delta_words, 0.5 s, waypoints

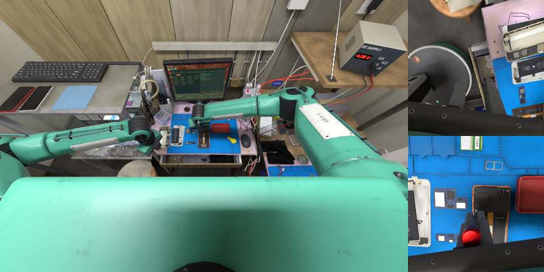R -28 699 448, -4 97 22, 98 0 19, 6. L -237 631 272, 0 100 0, 41 0 91, 26. Base. Head 0 60. Camera 765, 0 87 50, 100 0 0

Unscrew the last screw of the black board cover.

R right 7 up 4 away 5 ccw 5 close 6 L away 1 B500500500
